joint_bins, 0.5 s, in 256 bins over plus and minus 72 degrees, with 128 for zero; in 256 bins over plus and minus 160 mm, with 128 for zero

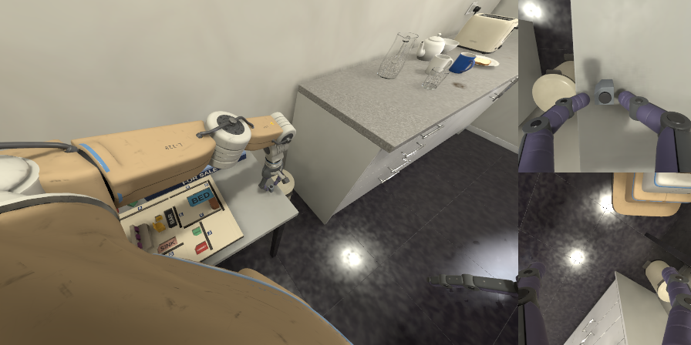R joints 127 49 -118 138 -74 17 85, 281 -303 279, 0 0 -100, 0 100 0, 126, tips 0 -74 146, 0 74 147. L joints 72 -4 -111 20 -65 11 94, 482 195 31, 0 1 -100, -90 43 0, 31, tips 0 24 146, 0 -24 146. Torso joints 561. Base. Head 29 52. Camera 85 35 663, 54 30 -79, 48 -88 0

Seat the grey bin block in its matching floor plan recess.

128 128 128 128 128 128 128 255 128 128 128 128 128 128 127 124 111 124 134 142 136 32 128 123 128 128 133 128 128 128 128 128 128 128
